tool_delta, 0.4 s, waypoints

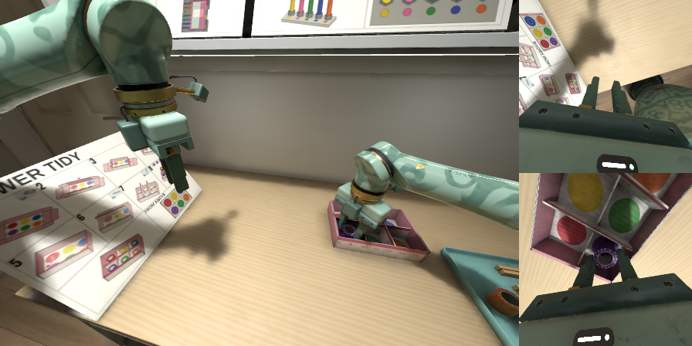R 248 391 311, 1 100 1, 51 0 -86, 39. L -147 181 250, 1 100 1, 69 0 -72, 24. Base. Camera 1237, 0 55 83, 100 0 0

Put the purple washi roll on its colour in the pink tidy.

R500500511500500500515 L500500500 B500500500
